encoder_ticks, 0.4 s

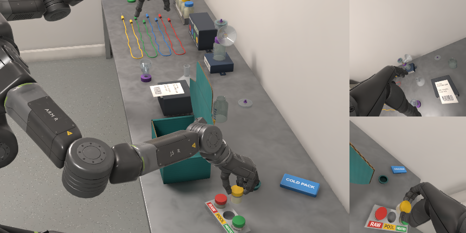R joints 30 71 -39 85 52 -49 36, 485 -537 112, 0 -1 -100, 94 -33 0, 26, tips 16 25 124, 24 66 125, 6 66 126, -9 41 58, -21 41 53. L joints 73 19 -42 82 36 -99 36, 602 128 356, 0 0 -100, -100 0 0, 96, tips 15 12 123, 24 -105 124, 6 -106 125, -10 -40 66, -21 -39 60. Torso joints 372. Base. Camera -165 -1276 1009, 43 70 -57, 85 -52 0
2387,2860,1608,3019,2645,1486,2457,26,16,25,124,24,66,125,6,66,126,-9,41,58,-21,41,53,2879,2259,1573,2985,2460,920,2463,96,15,12,123,24,-105,124,6,-106,125,-10,-40,66,-21,-39,60,372,0,0,2048

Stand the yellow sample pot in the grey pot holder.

2326,2878,1589,3021,2669,1576,2431,11,17,42,120,23,58,123,6,57,122,-10,42,56,-21,42,51,2879,2259,1572,2983,2460,921,2462,96,15,12,123,24,-106,124,5,-106,125,-10,-40,67,-21,-39,60,372,0,0,2048
